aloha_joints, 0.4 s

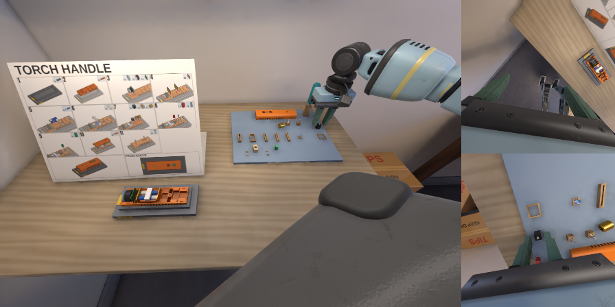R joints 120 87 -86 91 90 -89 -143, 444 -586 37, 0 0 -100, 52 85 0, 26. L joints 156 54 -91 103 114 -108 53, 469 289 265, 0 0 -100, 0 -100 0, 110. Torso joints 278. Base. Head -34 48. Camera 217 -44 416, 55 -38 -74, -56 -83 0
[2.717, 0.940, -1.591, 1.806, 1.988, -1.890, 0.931, 1.00, 2.094, 1.510, -1.503, 1.595, 1.567, -1.549, -2.504, 0.24, 0.278, 0.000, 0.000, 0.000, -0.599, 0.840]

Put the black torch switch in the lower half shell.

[2.717, 0.940, -1.591, 1.806, 1.988, -1.890, 0.931, 1.00, 2.085, 1.509, -1.506, 1.593, 1.567, -1.536, -2.504, 0.24, 0.278, 0.000, 0.000, 0.000, -0.599, 0.840]
